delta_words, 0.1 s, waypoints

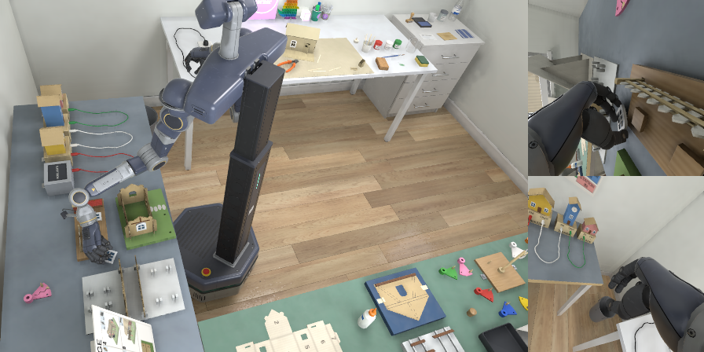R -144 1087 1565, -25 97 6, -95 -26 20, 17, tips 15 31 124, 24 63 126, 6 63 125, -10 40 66, -21 40 59. L -358 1384 762, 59 81 -2, 8 -4 100, 30, tips 14 -19 124, 24 -76 126, 6 -52 124, -10 -40 62, -21 -40 56. Base. Camera 2147, 13 74 66, 99 -17 0

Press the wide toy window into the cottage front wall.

R left 1 tipaway 0 open 1t500501500i500500500r500500500l499500500 L up 15 tipaway 0 close 14t501495499i500504499m500499500r500499500l500500500 B500500500
